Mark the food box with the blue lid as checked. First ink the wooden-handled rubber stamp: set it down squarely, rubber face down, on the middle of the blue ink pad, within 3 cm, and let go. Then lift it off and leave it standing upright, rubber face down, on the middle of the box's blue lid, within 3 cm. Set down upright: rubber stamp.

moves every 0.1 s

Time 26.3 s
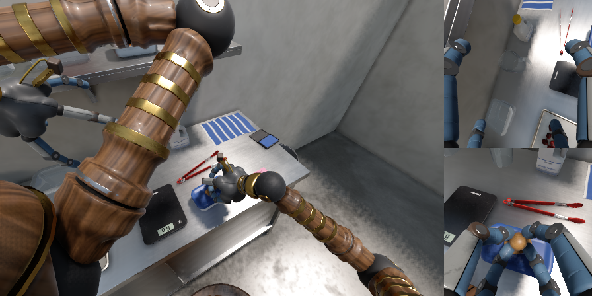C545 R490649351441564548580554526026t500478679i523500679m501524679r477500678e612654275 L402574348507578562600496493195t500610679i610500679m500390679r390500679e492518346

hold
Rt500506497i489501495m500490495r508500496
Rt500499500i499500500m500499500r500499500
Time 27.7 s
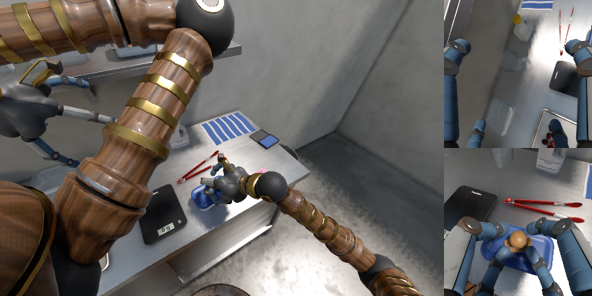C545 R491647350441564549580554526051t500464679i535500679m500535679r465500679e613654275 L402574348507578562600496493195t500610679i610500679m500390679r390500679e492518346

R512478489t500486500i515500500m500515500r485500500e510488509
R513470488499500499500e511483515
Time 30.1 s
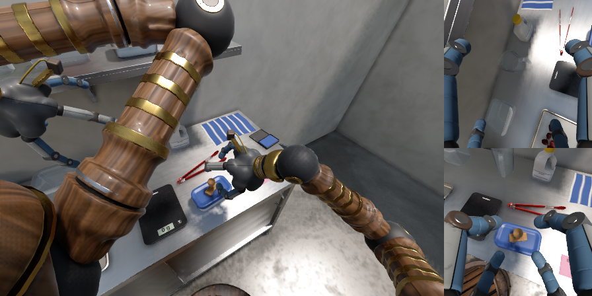C545 R499621344443568546582552524080t500451679i550500679m500550679r450500679e618637293 L402574348507578562600496493195t500610679i610500679m500390679r390500679e491518346

done
